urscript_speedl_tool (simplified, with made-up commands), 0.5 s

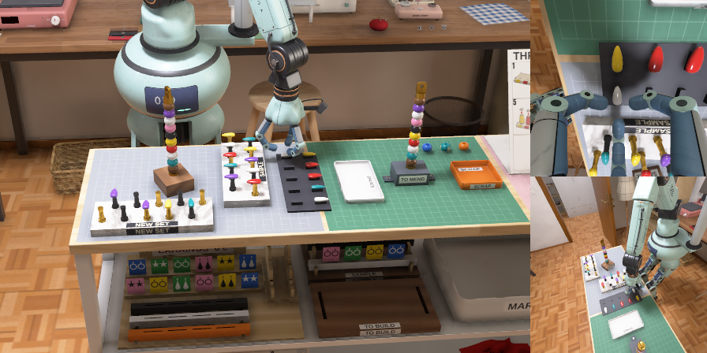R 56 932 1574, -1 100 1, -41 1 -91, 33, tips 0 -25 133, 21 12 133, -21 12 133. Base. Camera 965, 1 54 84, 100 -1 0

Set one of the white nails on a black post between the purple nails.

speedl(in_tool([0.001, -0.001, 0.014, 0.00, 0.00, 0.00]), a=5)
rq_move(197)
set_thumb([0.000, 0.000, 0.000])
set_index([0.000, 0.000, 0.000])
set_middle([0.000, 0.000, 0.000])
set_base([0.000, 0.000, 0.000])
